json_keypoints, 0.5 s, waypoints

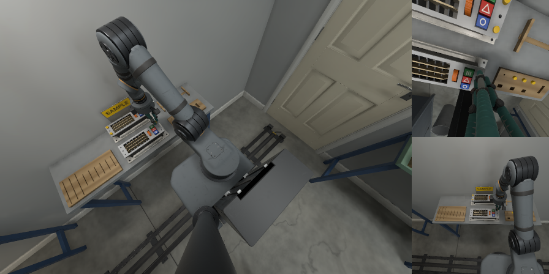R 526 86 82, -1 0 -100, 87 -49 -1, 13. Base. Camera -14 130 799, 32 -27 -91, -64 -77 0
{"arm": {"points": [526.8, 85.9, 202.0, 511.4, 93.9, 82.1, 540.4, 77.8, 81.9]}, "base": [0.0, 0.0, 0.000]}

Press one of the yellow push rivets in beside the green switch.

{"arm": {"points": [527.1, 85.4, 193.9, 517.5, 90.3, 74.0, 535.0, 80.6, 73.8]}, "base": [0.0, 0.1, 0.000]}
